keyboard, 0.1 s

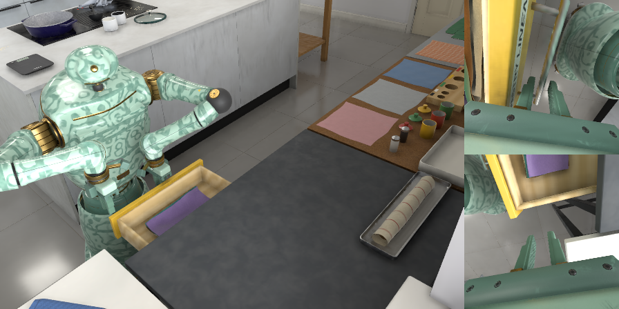R -441 867 921, 0 100 -1, 73 0 -68, 22. L -342 1034 1203, 0 100 0, -74 0 68, 24. Base. Camera 1734, -4 60 80, 100 6 0

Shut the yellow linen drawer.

L> f2
